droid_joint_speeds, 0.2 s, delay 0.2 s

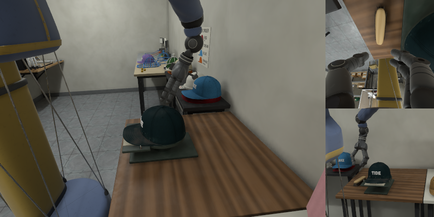R joints 93 6 -124 81 -61 33 -98, 685 73 168, -44 5 -90, -11 -99 0, 57, tips 0 -41 176, 15 39 178, -15 40 178. Torso joints 894. Base. Camera 723 -715 469, -7 90 -42, 100 7 -3

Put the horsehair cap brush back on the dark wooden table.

done
